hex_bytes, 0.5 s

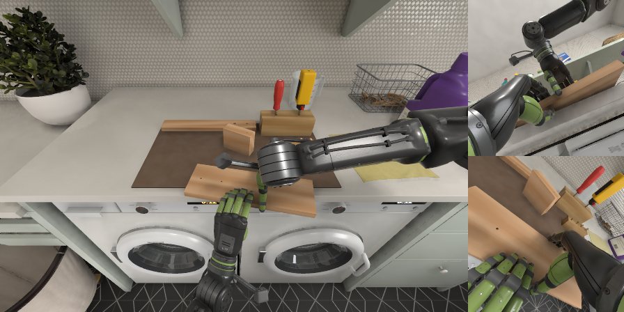R 82 418 342, 1 100 1, 19 -1 98, 96, tips 15 -14 122, 21 108 123, 4 107 125, -13 107 122, -28 101 104. L 36 423 308, 34 0 94, 0 100 0, 24, tips 15 -27 124, 21 -66 126, 4 -66 125, -12 -66 122, -28 -68 110. Base. Head 0 41. Camera 439, 0 66 75, 100 0 0

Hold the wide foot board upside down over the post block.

7CE7117F98008008000AD7F38067F680080080080E80580080C8047F68008008007FC80C7FF800800800C1D800800800800800800800800800800800800800800800800800800800800
